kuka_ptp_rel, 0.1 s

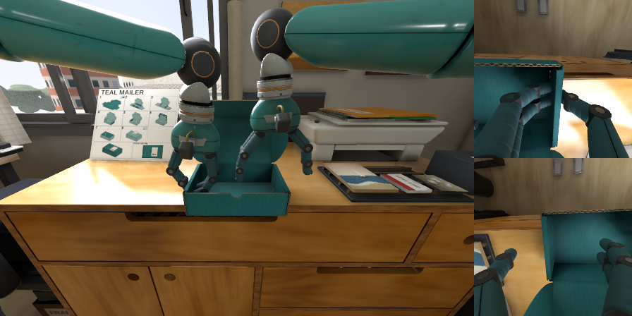R joints 82 34 -59 84 72 -102 -27, 507 -82 70, 0 -10 -99, 0 99 -10, 126, tips 0 -67 146, 12 78 143, -12 77 144. L joints 89 38 -78 86 80 -88 -24, 500 93 33, 2 14 -99, 2 99 14, 3, tips 0 13 144, 12 -8 144, -12 -7 144. Torso joints 466. Base. Head 0 23. Camera 198 0 231, 92 0 -39, 0 -100 0

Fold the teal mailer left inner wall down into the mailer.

R: PTP_REL {A1 -1.17, A2 2.09, A3 2.10, A4 2.65, A5 1.52, A6 1.35, A7 0.18}
R: GRIP(121.2)
R: SET_middle({middle_x 0.0, middle_y -1.2, middle_z 0.1})
L: GRIP(0.6)
